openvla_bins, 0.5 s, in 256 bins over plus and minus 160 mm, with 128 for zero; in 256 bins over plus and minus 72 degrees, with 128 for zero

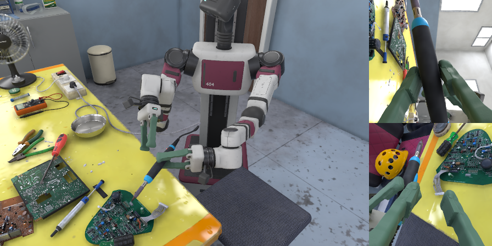R -114 67 815, 2 94 -35, -53 30 79, 32. L -68 112 779, -99 4 -9, 4 -64 -77, 23. Camera 703, -1 -82 -57

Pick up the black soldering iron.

71 155 144 140 103 146 92 157 128 151 116 136 127 0
